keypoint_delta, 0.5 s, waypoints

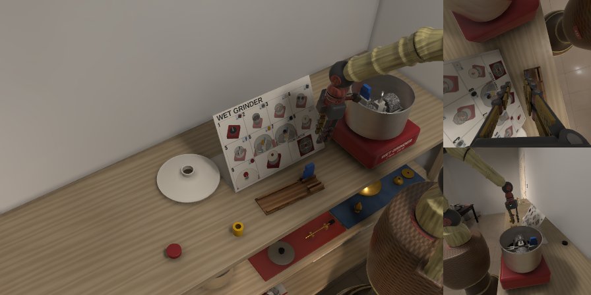R 337 1158 1164, -8 99 9, 26 10 -96, 30. Base. Camera 1360, 0 73 69, 100 1 0

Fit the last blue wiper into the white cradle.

R460561472508506475529496483 B500500500
